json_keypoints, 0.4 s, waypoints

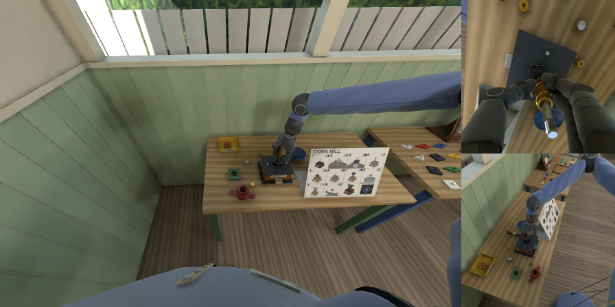R 762 -220 924, 6 3 -100, 91 42 7, 7, tips 0 -14 176, 15 15 178, -15 15 178. Base. Camera 137 2 1614, 67 8 -74, 11 -99 0
{"arm": {"points": [754.9, -223.5, 1043.7, 750.4, -226.0, 923.0, 774.5, -214.9, 924.8], "thumb": [0.0, -13.9, 175.9], "index": [15.2, 15.2, 178.1], "middle": [-15.2, 15.2, 178.2]}, "base": [0.0, 0.0, 0.000]}

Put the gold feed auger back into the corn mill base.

{"arm": {"points": [753.4, -224.0, 1052.8, 746.7, -227.5, 932.0, 775.6, -214.3, 934.2], "thumb": [0.0, -16.9, 175.8], "index": [15.2, 18.4, 178.2], "middle": [-15.2, 18.6, 178.5]}, "base": [0.0, 0.0, -0.001]}
